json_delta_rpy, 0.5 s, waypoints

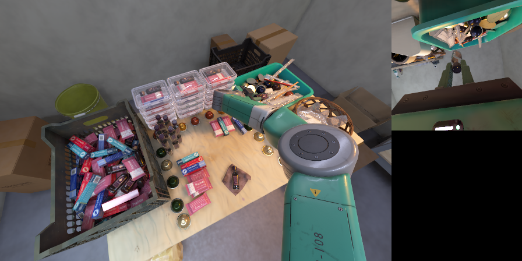R 586 -438 163, 11 -92 -37, 99 12 0, 20. Base. Camera 261 -21 657, 45 -15 -88, -33 -94 0

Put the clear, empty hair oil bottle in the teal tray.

{"arm": {"position": {"x": -1.0, "y": -37.7, "z": -50.1}, "rotation": {"roll": -1.9, "pitch": 0.1, "yaw": 1.1}, "grip": 0.14}}
